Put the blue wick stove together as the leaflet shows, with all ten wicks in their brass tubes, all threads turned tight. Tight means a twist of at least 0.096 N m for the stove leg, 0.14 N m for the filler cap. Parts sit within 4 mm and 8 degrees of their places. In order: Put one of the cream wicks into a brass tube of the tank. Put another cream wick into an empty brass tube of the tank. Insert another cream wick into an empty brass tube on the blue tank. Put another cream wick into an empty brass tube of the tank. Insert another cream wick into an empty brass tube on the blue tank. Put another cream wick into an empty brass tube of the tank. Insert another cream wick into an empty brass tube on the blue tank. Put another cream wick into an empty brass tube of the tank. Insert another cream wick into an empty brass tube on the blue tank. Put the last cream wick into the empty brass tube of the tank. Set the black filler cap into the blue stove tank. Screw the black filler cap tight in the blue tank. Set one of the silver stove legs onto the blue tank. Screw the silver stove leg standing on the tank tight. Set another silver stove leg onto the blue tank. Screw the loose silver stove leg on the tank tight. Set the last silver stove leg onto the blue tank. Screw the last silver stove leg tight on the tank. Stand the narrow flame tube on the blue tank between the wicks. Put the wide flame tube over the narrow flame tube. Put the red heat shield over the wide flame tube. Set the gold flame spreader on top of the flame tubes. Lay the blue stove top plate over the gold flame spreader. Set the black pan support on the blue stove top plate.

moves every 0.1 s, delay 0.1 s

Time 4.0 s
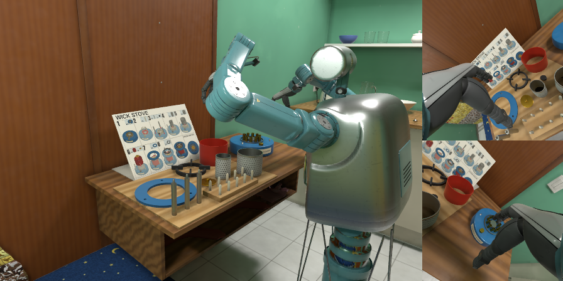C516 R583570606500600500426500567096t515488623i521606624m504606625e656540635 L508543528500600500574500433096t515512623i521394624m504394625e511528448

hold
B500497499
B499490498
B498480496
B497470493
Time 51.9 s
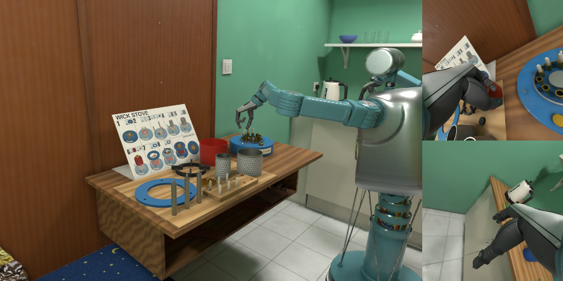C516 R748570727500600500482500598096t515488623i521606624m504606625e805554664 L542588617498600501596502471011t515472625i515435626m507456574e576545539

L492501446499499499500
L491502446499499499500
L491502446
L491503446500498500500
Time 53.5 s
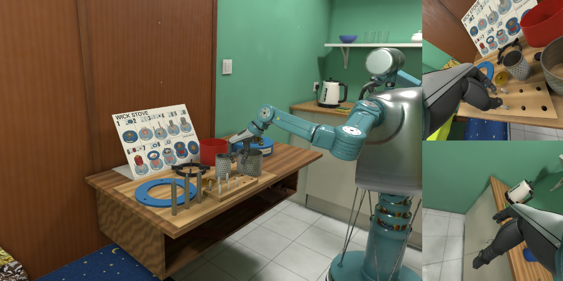C516 R748570727500600500482500598096t515488623i521606624m504606625e805554664 L528602528500600501598500479011t515472625i515435626m507456574e609566481

L498519489
L499513496500499500500
L500507499
hold
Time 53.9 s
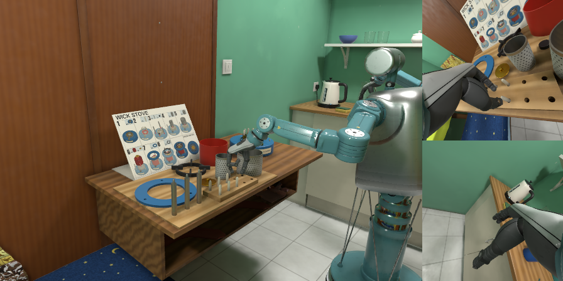C516 R748570727500600500482500598096t515488623i521606624m504606625e805554664 L527609524500600500598500481011t515472625i515435626m507456574e612568480

hold
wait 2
L500505501
L500510501
L500514500500500499500
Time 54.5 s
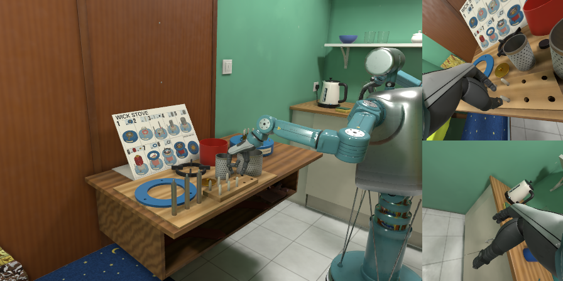C516 R748570727500600500482500598096t515488623i521606624m504606625e805554664 L527610524500600500598500481011t515472625i515435626m507456574e612568480

L500515500t501495500i500503500
L500513500t500493500i500505500
L500509500t500493500i500505500
Lt500494500i500506500
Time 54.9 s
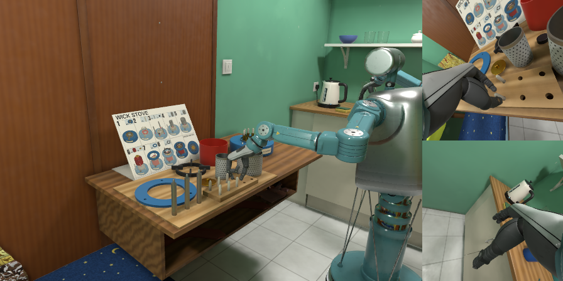C516 R748570727500600500482500598096t515488623i521606624m504606625e805554664 L527616524501600500598500481006t515468625i515437626m507456574e612568480

Lt500494500i500506500
L500500500t500494500i501506500
Lt500496498i500504498m500500499
Li501503498m500500498
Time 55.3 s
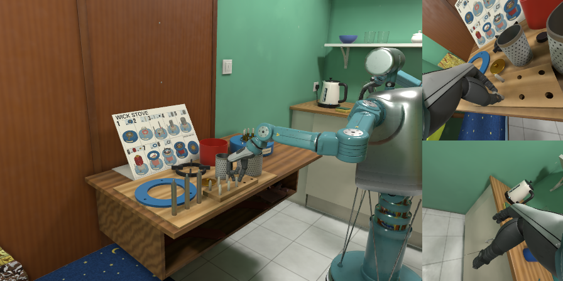C516 R748570727500600500482500598096t515488623i521606624m504606625e805554664 L527617524500600500598500481000t515463626i516441627m507456574e612568480

Lm500500497
hold
hold
L500492500
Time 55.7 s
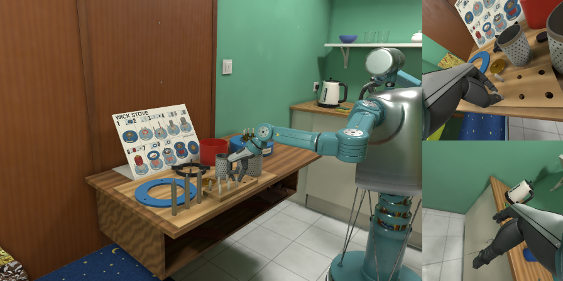C516 R748570727500600500482500598096t515488623i521606624m504606625e805554664 L527617524501600500598499481000t515463624i516441625m507456572e612568480

L500482500
L501472502500503500500e499502501
L502465506500507500500
L505463517500512500500
